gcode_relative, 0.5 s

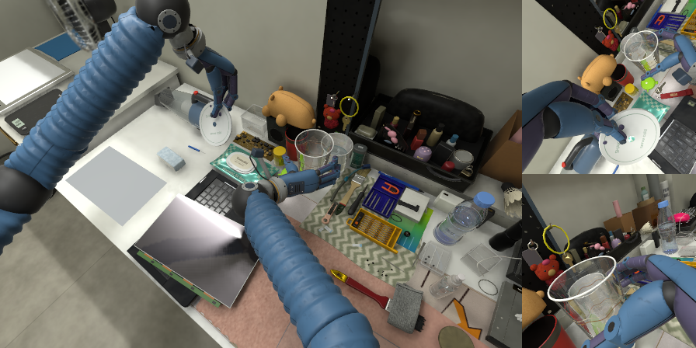R 1035 70 113, 86 31 -41, 37 -92 8, 116, tips 15 -27 139, 23 111 142, 6 110 142, -10 111 138. L 913 259 291, -26 6 -96, -93 24 27, 0, tips 15 -35 144, 23 -50 142, 6 -49 141, -11 -47 137. Camera 594 -157 714, 44 41 -80, 60 -80 -8

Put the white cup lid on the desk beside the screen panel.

T1 G91 G1 X-58.0 Y-26.6 Z34.2 A-0.2 B4.7 C-0.9 S116.2
T2 G91 G1 X-77.9 Y71.0 Z-60.2 A1.6 B6.0 C2.1 S0.0
